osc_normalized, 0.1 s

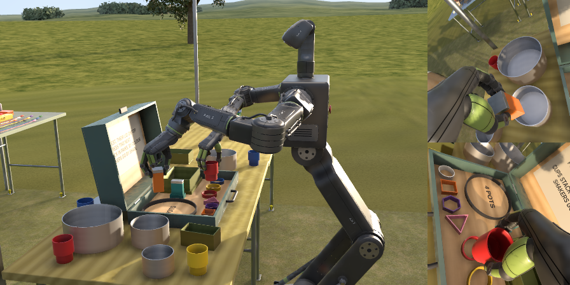R 393 28 138, 0 0 -100, 62 79 -1, 55, tips 15 13 124, 23 83 125, 7 83 125, -10 42 56, -22 41 51. L 455 454 240, 0 -1 -100, -87 -50 0, 29, tips 15 -25 124, 23 -68 125, 6 -68 126, -10 -43 56, -22 -42 51. Base. Camera -69 1691 668, 25 -94 -24, -97 -26 -2

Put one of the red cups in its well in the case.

[0.011, 0.024, -0.066, -0.007, -0.009, -0.027, 0.16, 0.000, 0.000, 0.000, 0.000, 0.000, 0.000, 0.000, 0.000, 0.000, 0.000, 0.000, 0.000, 0.000, 0.000, 0.000, 0.000, 0.000, 0.000, 0.000, 0.000, 0.000, 0.70, 0.000, 0.000, 0.000, 0.000, 0.000, 0.000, 0.000, 0.000, 0.000, 0.000, 0.000, 0.000, 0.000, 0.000, 0.000, 0.000, 0.000, 0.000]
